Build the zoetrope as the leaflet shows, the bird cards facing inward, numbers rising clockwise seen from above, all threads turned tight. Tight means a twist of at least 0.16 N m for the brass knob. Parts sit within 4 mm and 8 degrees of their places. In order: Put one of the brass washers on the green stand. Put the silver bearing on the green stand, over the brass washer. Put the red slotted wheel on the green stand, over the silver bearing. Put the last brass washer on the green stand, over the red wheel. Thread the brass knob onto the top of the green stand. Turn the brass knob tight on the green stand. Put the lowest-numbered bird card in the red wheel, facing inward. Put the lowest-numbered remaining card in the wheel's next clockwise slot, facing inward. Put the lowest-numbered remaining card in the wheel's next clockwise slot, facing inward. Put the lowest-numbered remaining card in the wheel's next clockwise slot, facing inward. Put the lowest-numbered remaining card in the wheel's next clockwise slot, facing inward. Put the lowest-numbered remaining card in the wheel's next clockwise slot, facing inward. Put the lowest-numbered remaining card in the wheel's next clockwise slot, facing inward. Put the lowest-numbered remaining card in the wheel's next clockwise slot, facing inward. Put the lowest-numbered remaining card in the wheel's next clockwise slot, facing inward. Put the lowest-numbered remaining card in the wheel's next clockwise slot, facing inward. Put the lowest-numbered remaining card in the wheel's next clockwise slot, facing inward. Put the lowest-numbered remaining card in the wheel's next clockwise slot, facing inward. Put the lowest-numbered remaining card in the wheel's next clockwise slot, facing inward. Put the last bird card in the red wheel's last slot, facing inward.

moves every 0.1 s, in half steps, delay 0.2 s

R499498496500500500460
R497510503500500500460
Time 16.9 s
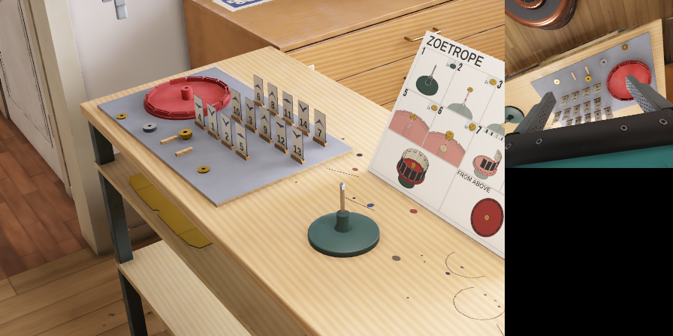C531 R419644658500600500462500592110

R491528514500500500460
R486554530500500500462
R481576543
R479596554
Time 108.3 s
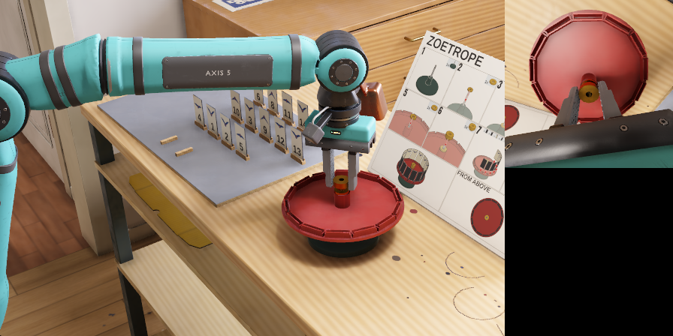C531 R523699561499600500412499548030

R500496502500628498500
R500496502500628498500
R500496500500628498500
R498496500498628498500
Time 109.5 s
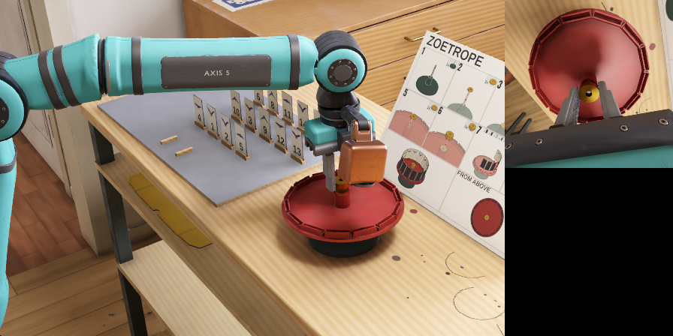C531 R523699561500600500598500522030

R498496500500628500500
R498496502500628500500
R498496502500628500500
R498496500500622500500
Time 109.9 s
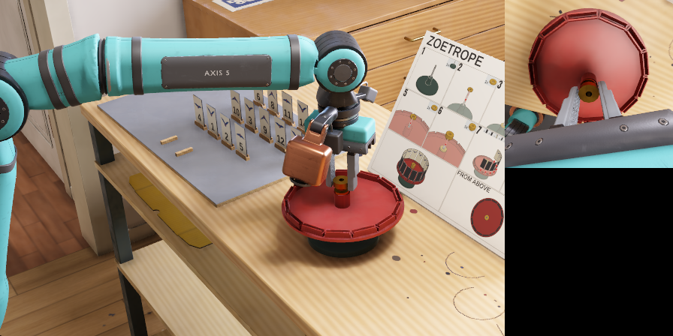C531 R523699561500600500584500445030

R498496500500584500500
hold
hold
R498496500500502500500
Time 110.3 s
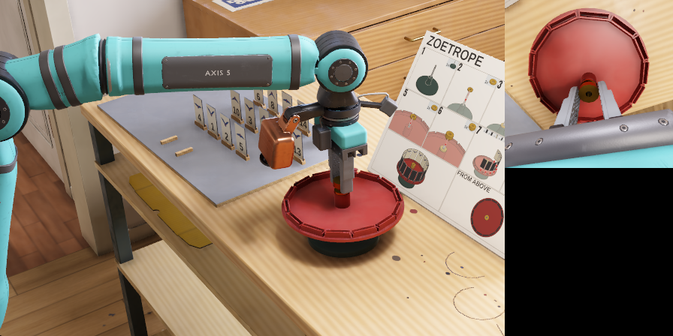C531 R523699561500600500533500406030

hold
hold
R498496502500500500510
hold
hold
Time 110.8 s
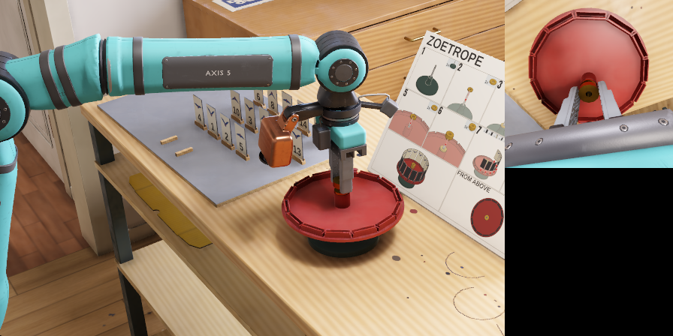C531 R523699561499600500531500405033

hold
R498498500500492500500
R498498500500456500500
R498498500500414500500
R496498501500384500500
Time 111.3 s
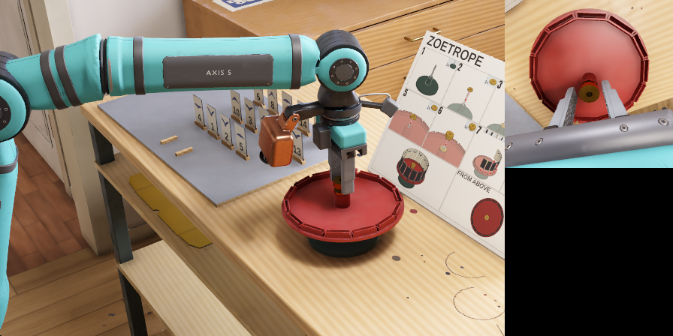C531 R523699561499600500532500405040

R496496501500374500500
R496496501500372500500
R498496500500372500500
R498498500500372500500
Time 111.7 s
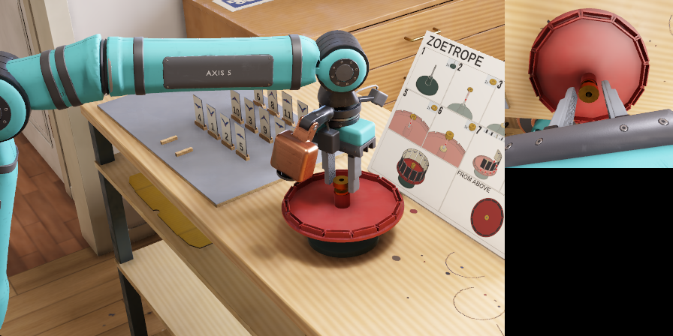C531 R523699561499600500575500434040

R498498500500372498500
R496498501502372498500
R496496501500372500500
R498496500500372500500
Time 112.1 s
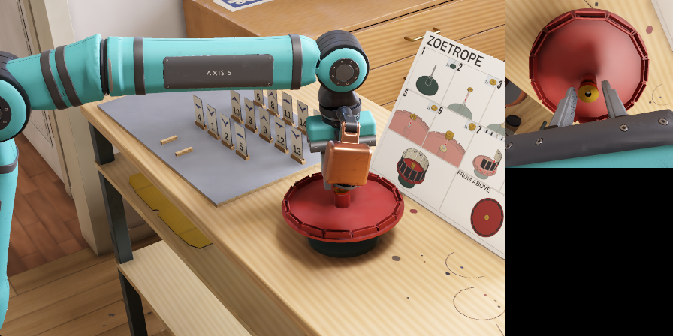C531 R523699561499600500598501518040

R498498500500372500500
R498498500500372500500
R496496501500372500500
R498496500502372500500
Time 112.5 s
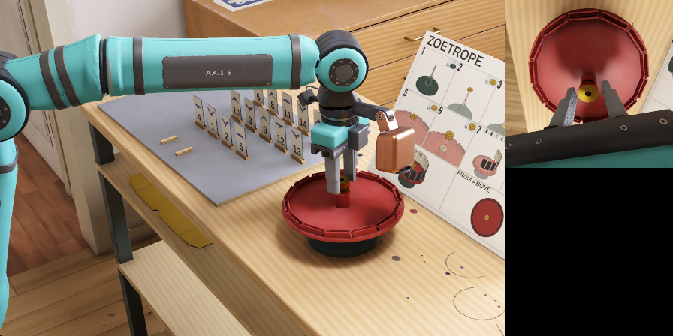C531 R523699561500600500563501578040

R498496500502372500500
R498498500502372500500
R498498500500372500500
R496498501500372500500
